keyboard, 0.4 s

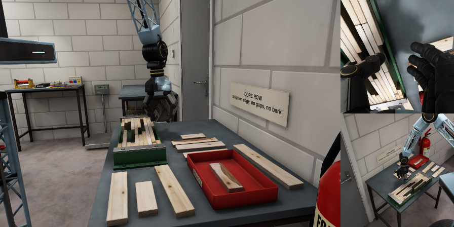R -47 232 961, 5 100 0, 99 -5 -15, 51, tips 0 -38 176, 30 36 178, 0 36 178, -30 36 178. Camera 336, -1 22 97, 100 3 0

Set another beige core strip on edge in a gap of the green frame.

> d43 s3 e30
